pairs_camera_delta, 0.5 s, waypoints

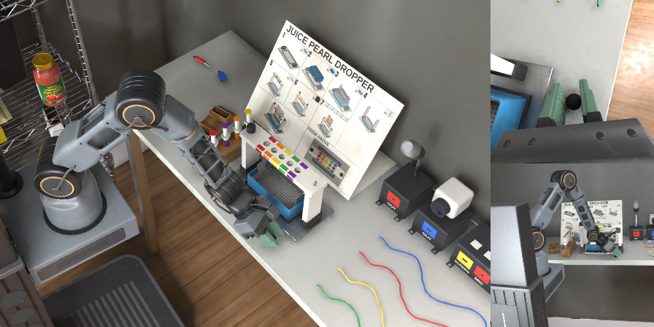R 71 185 1703, 63 70 35, -46 69 -56, 23. Base. Camera 1471, 0 -62 -78

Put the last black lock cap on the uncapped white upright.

position x=+0 y=-10 z=-12 grip=-23 | base forward=+0 left=+0 turn_left=+0.0
